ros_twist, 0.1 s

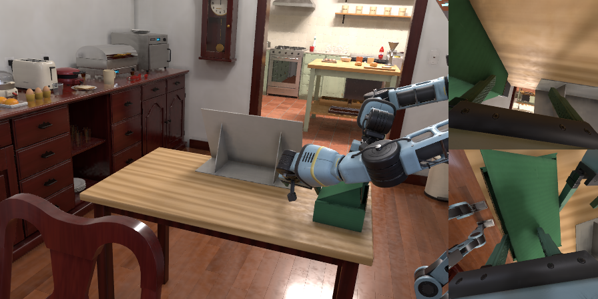R 383 32 129, 18 0 -98, 98 -1 18, 56. L 561 43 62, -14 -75 -65, 98 -18 0, 109. Base. Camera 384 1361 619, 33 -89 -32, -93 -36 5

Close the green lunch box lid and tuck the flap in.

right_twist: {linear: {x: -0.026, y: -0.002, z: -0.066}, angular: {x: 0.00, y: -0.61, z: 0.00}}
right_gripper: {position: 0.055}
left_twist: {linear: {x: 0.000, y: 0.000, z: 0.000}, angular: {x: 0.00, y: 0.00, z: 0.00}}
left_gripper: {position: 0.110}
cmd_vel: {linear: {x: 0.000, y: 0.000}, angular: {z: 0.00}}
